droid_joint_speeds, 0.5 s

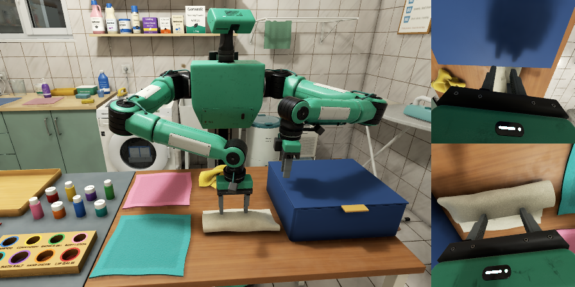R joints 86 19 -101 93 -94 77 74, 572 -18 861, -1 0 -100, 1 -100 0, 70. L joints 82 40 -79 109 -93 98 151, 542 155 983, -2 -1 -100, 99 -13 -2, 30. Torso joints 626. Base. Camera 1259 -113 1391, -92 5 -39, 6 100 0

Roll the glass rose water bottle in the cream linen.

[-0.01, 0.00, -0.01, -0.01, -0.01, -0.01, 0.00, 0.36, 0.00, 0.00, 0.00, 0.00, 0.00, 0.00, 0.00, 0.73, 0.000, 0.000, 0.000, 0.000]
